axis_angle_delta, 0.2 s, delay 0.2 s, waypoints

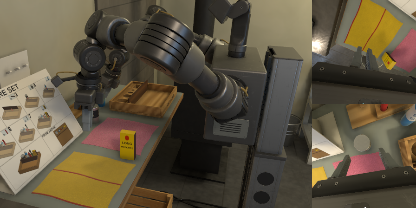R 597 -18 124, 42 2 -91, -12 -99 -8, 76. L 462 411 223, 8 2 -100, 18 -98 -1, 14. Base. Camera 111 1134 638, 19 -90 -40, -98 -22 3

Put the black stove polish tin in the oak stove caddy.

right position: 1.1 0.4 -0.5; rotation: -0.63 -0.65 0.42 7.1
left position: 0.0 -0.1 0.0
base: 0.0 0.0 0.0
